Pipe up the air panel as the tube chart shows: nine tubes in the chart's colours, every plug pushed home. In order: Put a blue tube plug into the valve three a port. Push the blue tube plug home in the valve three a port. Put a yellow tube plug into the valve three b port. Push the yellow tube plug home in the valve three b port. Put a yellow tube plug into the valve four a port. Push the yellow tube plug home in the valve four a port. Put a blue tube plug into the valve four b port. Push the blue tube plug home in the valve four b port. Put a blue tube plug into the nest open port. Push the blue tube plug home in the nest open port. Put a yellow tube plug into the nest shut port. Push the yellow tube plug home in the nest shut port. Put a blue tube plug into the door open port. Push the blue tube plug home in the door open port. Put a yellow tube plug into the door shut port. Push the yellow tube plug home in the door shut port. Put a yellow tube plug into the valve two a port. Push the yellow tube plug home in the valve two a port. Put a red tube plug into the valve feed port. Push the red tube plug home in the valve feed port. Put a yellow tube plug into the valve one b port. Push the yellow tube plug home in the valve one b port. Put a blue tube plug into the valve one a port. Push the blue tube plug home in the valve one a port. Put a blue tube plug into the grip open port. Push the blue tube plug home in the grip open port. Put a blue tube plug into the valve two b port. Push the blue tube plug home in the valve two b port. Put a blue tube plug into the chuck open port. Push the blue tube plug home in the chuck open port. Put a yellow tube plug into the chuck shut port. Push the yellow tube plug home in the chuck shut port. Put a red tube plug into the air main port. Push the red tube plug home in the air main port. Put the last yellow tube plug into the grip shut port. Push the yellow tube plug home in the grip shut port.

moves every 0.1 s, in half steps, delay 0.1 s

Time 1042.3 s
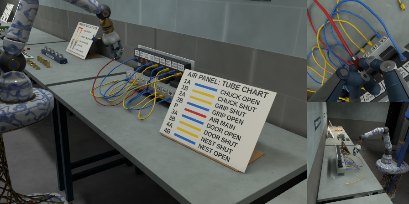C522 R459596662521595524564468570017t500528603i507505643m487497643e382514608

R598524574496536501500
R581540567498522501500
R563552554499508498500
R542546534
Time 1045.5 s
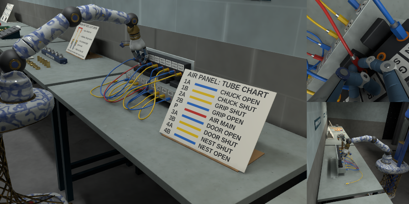C522 R485608685521596521568470567017t500528602i506505642m488496643e405542626

R503496497498504501500
R504494494500506500500
R504494494500508500500
R504492492500510500500
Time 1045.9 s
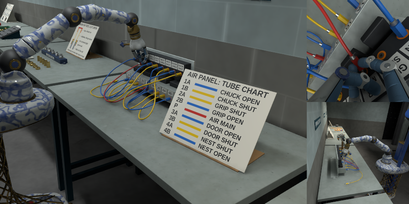C522 R486608684521596520570471565017t500529602i507504642m488495643e405542626

R504492494500512500500
R502492495
hold
hold
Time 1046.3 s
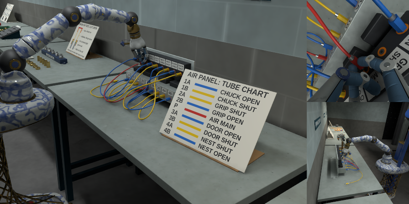C522 R486607683522596519574471561017t500528603i508503643m488495643e405541626

hold
hold
R500500500
hold
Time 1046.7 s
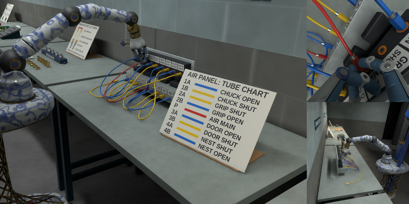C522 R486606683522596519574471560017t500529602i506505642m488495643e405541626

R497500499
R495500498500498500500
R494502500500486500500
R494504502500474500500
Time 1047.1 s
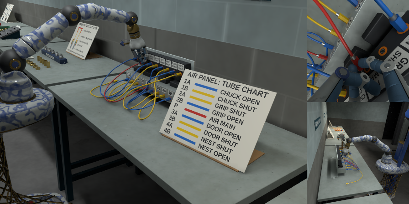C522 R486606683522596519573471562017t500528603i506505642m488495643e405540626

R495506504500480500500
R494506506500492500500
hold
hold
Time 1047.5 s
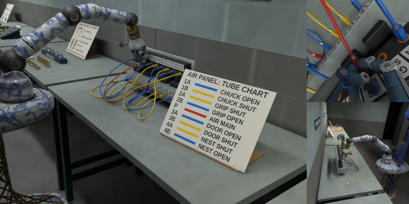C522 R484608684520596521566471570017t500528602i506505642m488495643e405540625

hold
hold
R502500499
R504500501
R505500502
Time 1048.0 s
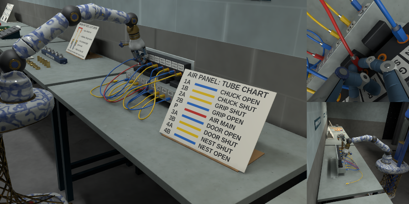C522 R485608684520596521566471570017t500529602i506505642m488495643e405540625

R506498504
R506498504
hold
hold
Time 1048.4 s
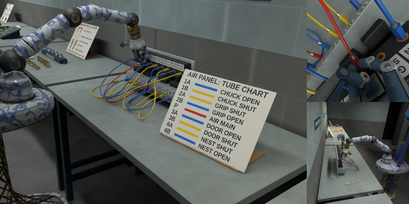C522 R485608685520596521566471570017t500528603i506505642m488495643e406542626

hold
hold
hold
hold
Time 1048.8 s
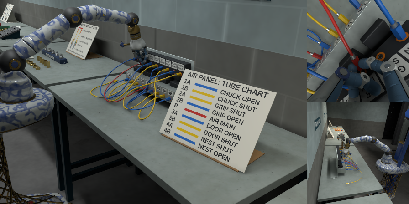C522 R486608685520596521566471569017t500529602i505506642m488494643e406542626

R501500497502500499500
R502498495503500497500
R502496493503500497500
R502496493504500494500
R504496494504500494500
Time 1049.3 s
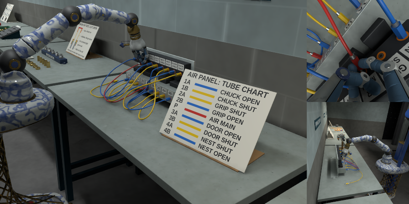C522 R486607684521595523565469569017t500528603i506506642m488494643e405541625

R504494494505500496500
R504494494503500497500
R503496497
hold
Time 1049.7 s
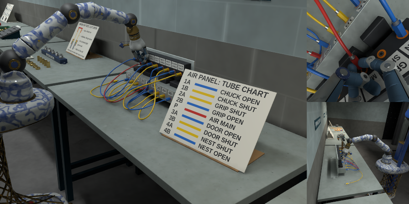C522 R486607683524594526564465568017t500529602i507505642m489494642e404537623

hold
hold
R500500500
hold
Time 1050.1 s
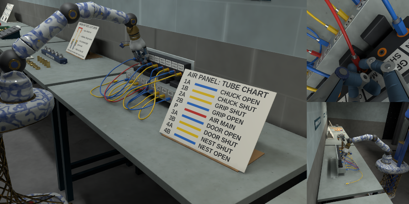C522 R487607683525593526564464568017t500528603i505507642m489493642e404537622

R501500502
hold
hold
R500500500
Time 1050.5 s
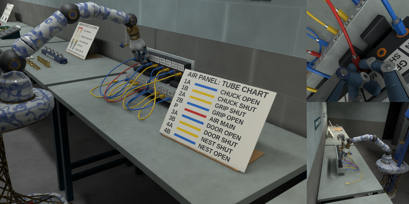C522 R487607683525593526564464568017t500528603i505508642m489493642e404538623

hold
hold
hold
R492498494
R480494486
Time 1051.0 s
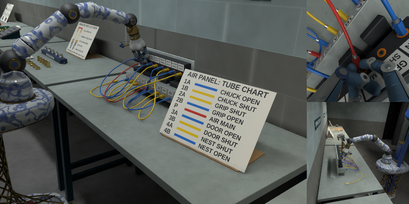C522 R486607683525593526564464568017t500528603i505508642m489493642e404537622

R460488476
R439484470501496502500
R420482471499492503500
R409484475495486504500
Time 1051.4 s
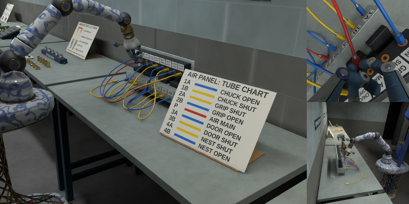C522 R477605679524593527563464569018t500528603i505508642m489493642e398529618

R402486479495484504500
R399488482496484506500
R397494485496484506500
R397500491496482506500
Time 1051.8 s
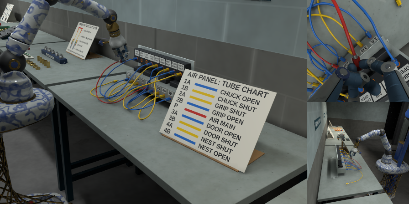C522 R454602674519594527554467577018t500529602i505508642m489493642e382515610

R399510501495472504500
R401518509497460503500
R402528517499454503500
R406534522499454504500
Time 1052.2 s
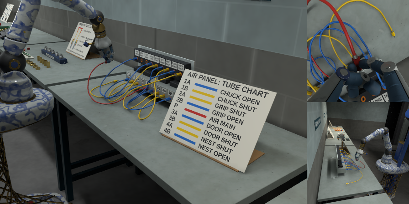C522 R435605674513595528537469587017t500528603i505508642m489493642e375511606

R407536526501454502500
R411538529503456501500
R413542530504454501500
R416546533504452501500
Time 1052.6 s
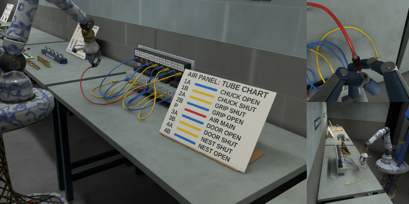C522 R416613680503595532507468594018t500529602i505508642m489493642e372510606

R419550536503452501500
R425554541501452502500
R431560545501450502500e538530544
R439564549503448503500e546538552
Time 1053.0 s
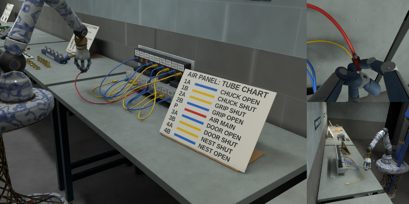C522 R399624688491594532474467591018t500529602i505508642m489493642e377512610

R441566550503448503500e551548554
R445568549505448502500e553556554
R457568540505456502500
R468564530505466502500
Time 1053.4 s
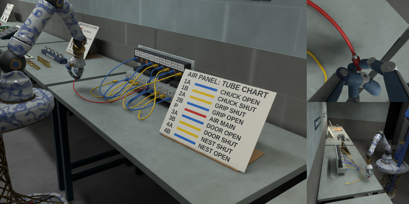C522 R387638698478593528443464574017t500528603i505508642m489493642e386522621

R481558519504480501500
R489550510503490501500
R495536504500496500500
R498522501500498500500
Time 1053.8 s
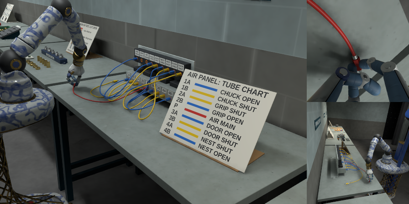C522 R383650701473593526434462565018t500529602i505508642m489493642e393532629

R500510500
hold
hold
hold
hold
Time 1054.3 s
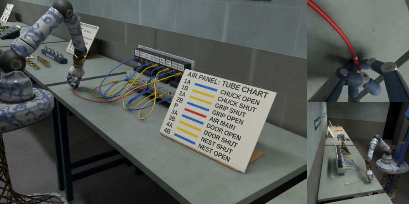C522 R383652702473593526434462565018t500528603i504509642m490493641e394534631

hold
Rt500500499i509505499m490506500
Rm491505499
Ri509505499m491505499
R500500500t500500501i512505501m489509502
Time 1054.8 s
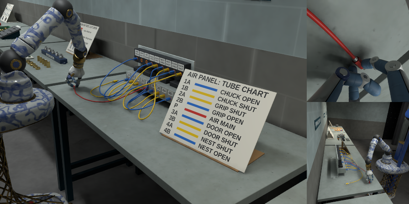C522 R383652702473593526434462565025t500529602i510512641m483497640e394534631

Ri511503504m492512505
Ri508500505m497511506
Ri503498504m501507504
Rt500500499m503504502
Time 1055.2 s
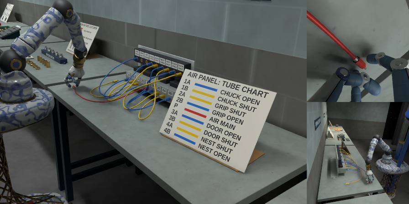C522 R383652702473593526434462565038t500528603i522514645m476510646e394534631

Rt500500498i499498501
Ri500499501
hold
Rt500500501
hold
R499494498502506499500
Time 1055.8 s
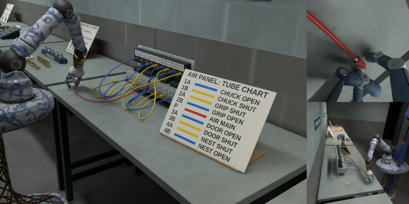C522 R383652702473593526434462565036t500529601i522513647m478512647e394534631

R499490496503512501500t500500501
R498490494507524502500
R498496494510536505500
R500500494513542506500
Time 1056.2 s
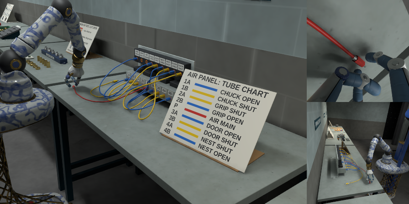C522 R383650701475592531440460570036t500529602i522513647m478512647e394532629

R499502492513542508500
R497504492511536509500
R498508494509528507500
R499512498506516504500
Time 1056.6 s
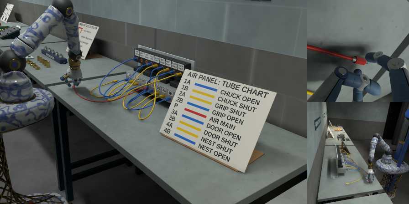C522 R383651700481587545464451580036t500529603i522513647m479512647e397531624

R499512498
hold
hold
hold
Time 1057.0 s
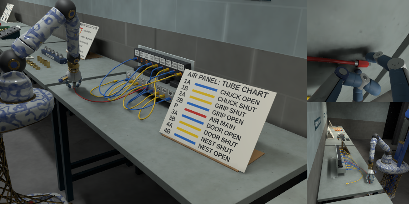C522 R383653700483586548471449581036t500529603i522513647m479512647e400533623

hold
Ri492495500m509495500
Ri484491494m516491494
Ri483490493m517491493
Ri483490491m517491491
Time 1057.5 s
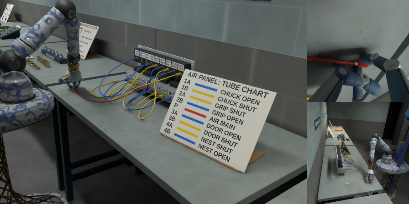C522 R382653700483586548471449581022t500529603i513507645m488507645e400533623

Ri483491489m518492489
Ri482493488m518493488
Ri482495489m518496489
Rt500500499i482497490
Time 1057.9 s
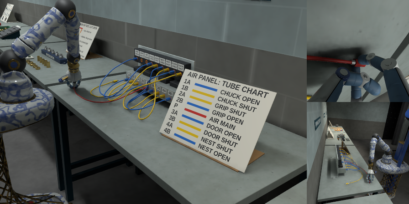C522 R382652700483586548471449581018t500528602i512502643m489501643e400533623

Rt500499498m518498490
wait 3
R500486500
R502468499500502500500
R511442494500504500500
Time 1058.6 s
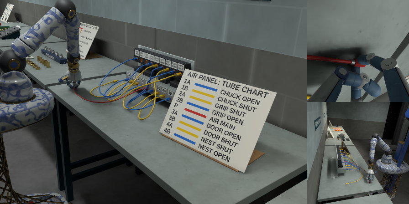C522 R383651700483586548471449581018t500528601i512501643m489501643e398530621

R519424489498510501500
R528422482496528499500
R533430480492544501500
R544432474494554500500
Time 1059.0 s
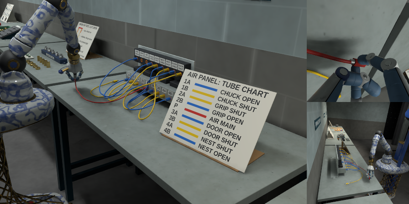C522 R387636697490587548483451585017t500527601i512501643m489501643e385518615

R555430468496558499500
R564432465496558499500
R567436466494558502500
R569444468492558503500
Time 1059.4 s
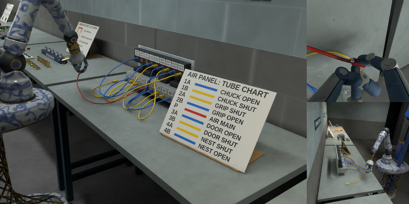C522 R397624692506588546514453587017t500528601i511501643m489501643e370510611

R571450467491558503500
R575454466492560503500
R581454465494560500500
R583456465495560498500
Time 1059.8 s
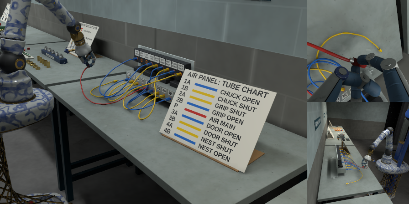C522 R412613684521591536550458576017t500528601i511501643m489501643e361508609

R584460469497560497500
R583466476500560494500
R585472481502558493500
R594478491500542494500
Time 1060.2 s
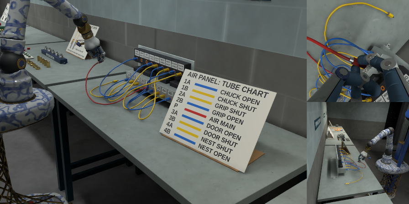C522 R429604678535591523577458549017t500528601i511501643m489501643e360508611

R606484499499526496500
R613494507499518498500
R611500514499514498500
R609506521499514498500
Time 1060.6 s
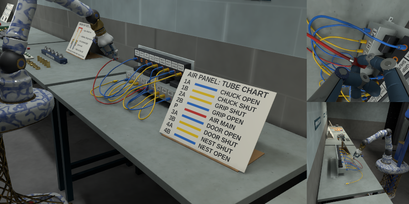C522 R450601677540590514585457530017t500528601i511501643m489501643e367513621

R607512522501514497500
R595522522501510497500
R578530517
R555526513
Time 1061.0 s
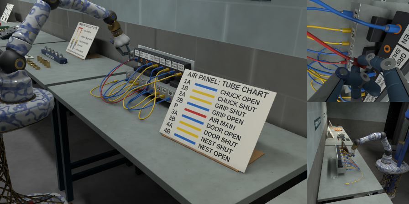C522 R472603681541590510588457521017t500527601i511501643m489501643e381525631

R534520507
R517510505
hold
R500500500
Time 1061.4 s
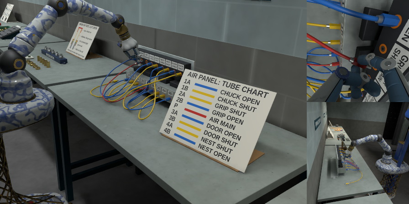C522 R480607683542590510588457521017t500528601i511501643m489501643e388531634

hold
hold
hold
R508500497499492504500
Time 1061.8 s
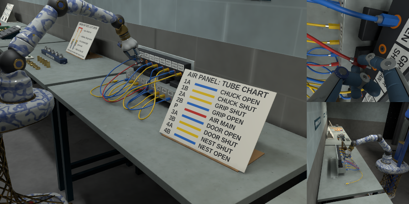C522 R480607683542590510587456521017t500527601i511501643m489501643e388531634

R516502497498482511500
R520504495496478514500
R518504496496480514500
R512502498495484510500
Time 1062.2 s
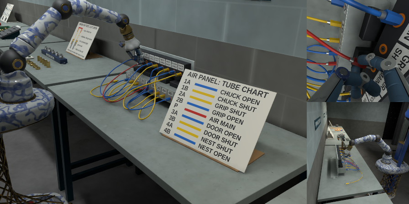C522 R483608683533593513587464534017t500528601i511501643m489501643e395535631

R508500499
R504500501499496503500
hold
hold
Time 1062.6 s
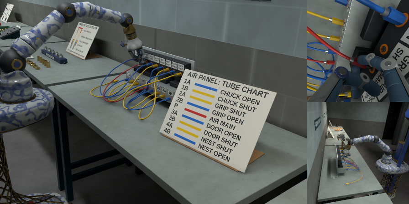C522 R484608683530595513586467538017t500528601i511501643m489501643e398538631

hold
hold
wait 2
R502498499501498502500
R506498500499494503500
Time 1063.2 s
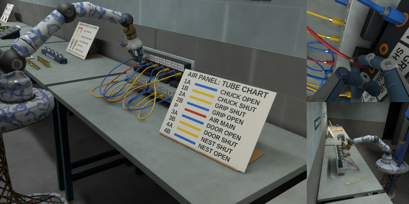C522 R484608683530595513586467538017t500528601i511501643m489501643e398538631

R509498501499492503500
R507498502499490503500
R506496498500486500500
R504494494500482500500
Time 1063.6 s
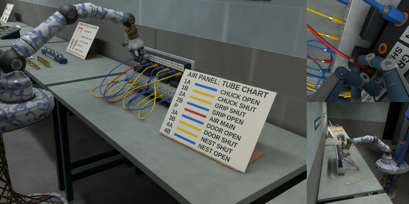C522 R486608683528595514585469543017t500528601i511501643m489500643e400540631

R504492494500480500500
R505492496500480500500
R505492496501486497500
R506494498503490497500
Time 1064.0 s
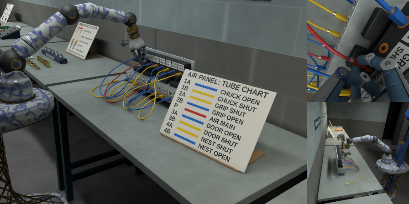C522 R486607682525595517578469554017t500527601i511501642m489500642e402540628

R504496501503496497500
R505498502503498497500
R506498504502500495500
R506498504504502494500
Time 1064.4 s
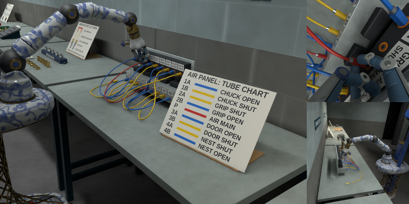C522 R487606682526594520575467557017t500528601i511500642m490499642e402539627

R506500504506504494500
R506500504506504492500
R503500503507502489500
R497500499509502489500
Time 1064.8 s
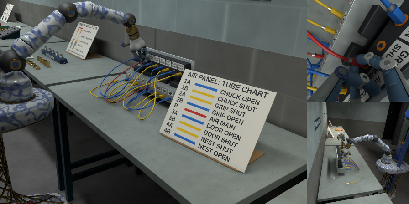C522 R488606683531592523575462555017t500528601i512498642m490498642e401537626

R497500497507502491500
hold
hold
hold
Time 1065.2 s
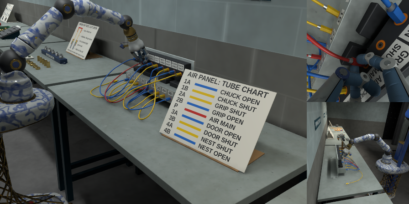C522 R488607683536589526573455552017t500528601i512499642m490498642e398533625

hold
Rt500501501i509505499m491505499
Rt500501502
Ri509505499m491505499
Ri508507501m490507502
